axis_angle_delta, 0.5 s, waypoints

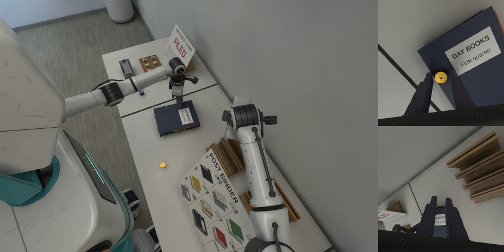R 606 -69 282, 42 35 -84, -69 -48 -54, 18. L 608 266 52, 0 0 -100, -73 -69 0, 34. Base. Camera 233 -268 887, 33 40 -86, 76 -65 -1

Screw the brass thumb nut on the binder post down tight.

right position: 0.0 0.0 0.0
left position: 0.0 0.0 0.0; rotation: 0.00 0.00 -1.00 10.2; gripper: 0.0
